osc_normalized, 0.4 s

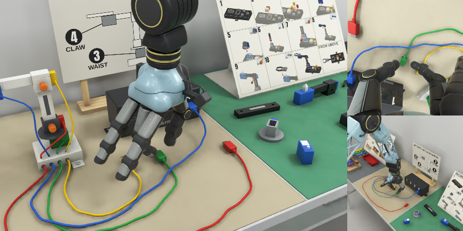R 675 -145 51, 8 0 -100, 2 100 0, 27, tips 0 -26 176, 30 125 157, 0 25 178, -30 125 157. Camera 241 288 465, 59 -64 -50, -74 -67 -2

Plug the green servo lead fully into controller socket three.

[0.008, -0.001, -0.131, 0.000, 0.000, 0.000, 0.65, 0.000, 0.000, 0.000, 0.000, 0.000, 0.000, 0.000, 0.000, 0.000, 0.000, 0.000, 0.000]
